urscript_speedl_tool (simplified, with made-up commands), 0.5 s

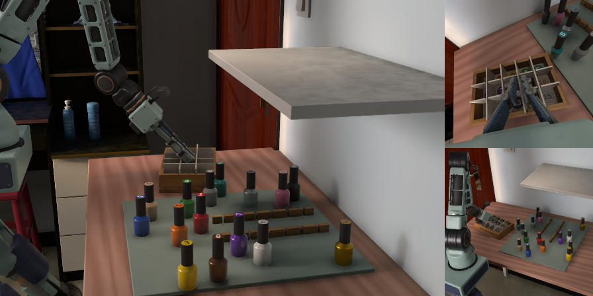R -95 463 1412, 67 74 3, 4 0 -100, 13. Base. Camera 536, 0 30 95, 100 0 0

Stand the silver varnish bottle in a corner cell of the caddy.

speedl(in_tool([0.072, 0.045, -0.022, -0.13, -0.05, 0.15]), a=5)
rq_move(192)
set_base([0.000, 0.000, 0.000])
